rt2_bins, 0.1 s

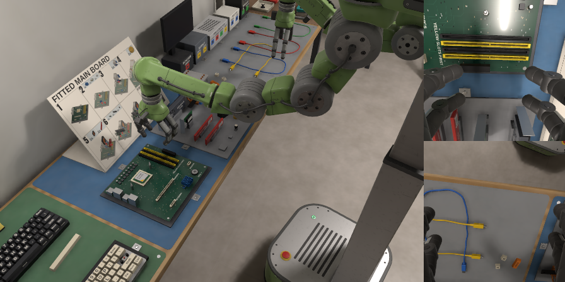R 479 -236 184, 0 0 -100, -34 94 0, 126, tips 18 -74 147, 18 74 147, -18 74 147, -18 -74 147. L 579 371 90, 1 0 -100, 98 21 1, 66, tips 18 40 143, 18 -42 143, -18 -42 143, -18 42 143. Base. Camera -147 958 930, 46 -56 -69, -78 -63 -2

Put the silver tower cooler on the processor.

0 128 128 128 128 128 128 0 128 128 128 128 128 128 128 128 128 128 128 128 133 113 134 128 128 129 111 128 130 128 128 127 128 128 127 128 128 129 128 128 128 128
